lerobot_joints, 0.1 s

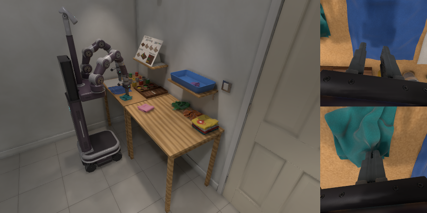R joints -25 40 20 100 0 19 13, 410 -26 47, 1 1 -100, -19 98 1, 2. L joints 1 14 35 97 7 34 -19, 417 178 143, -2 -7 -100, 21 97 -7, 31. Torso joints 681. Base. Camera -290 -1768 951, 48 72 -50, 84 -54 2
{"right_j1.pos": -24.9, "right_j2.pos": 40.2, "right_j3.pos": 20.2, "right_j4.pos": 99.9, "right_j5.pos": 0.4, "right_j6.pos": 18.7, "right_j7.pos": 13.5, "right_grip.pos": 2, "left_j1.pos": 0.7, "left_j2.pos": 14.4, "left_j3.pos": 35.3, "left_j4.pos": 97.3, "left_j5.pos": 7.2, "left_j6.pos": 34.3, "left_j7.pos": -18.8, "left_grip.pos": 33, "t1.pos": 681.4, "forward.pos": 0.0, "left.pos": 0.0, "turn_left.pos": 0.0}

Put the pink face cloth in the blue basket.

{"right_j1.pos": -23.7, "right_j2.pos": 38.2, "right_j3.pos": 20.4, "right_j4.pos": 101.7, "right_j5.pos": 0.6, "right_j6.pos": 18.8, "right_j7.pos": 12.9, "right_grip.pos": 0, "left_j1.pos": 0.7, "left_j2.pos": 14.4, "left_j3.pos": 35.3, "left_j4.pos": 97.3, "left_j5.pos": 7.2, "left_j6.pos": 34.3, "left_j7.pos": -18.8, "left_grip.pos": 33, "t1.pos": 681.4, "forward.pos": 0.0, "left.pos": -0.3, "turn_left.pos": 0.0}
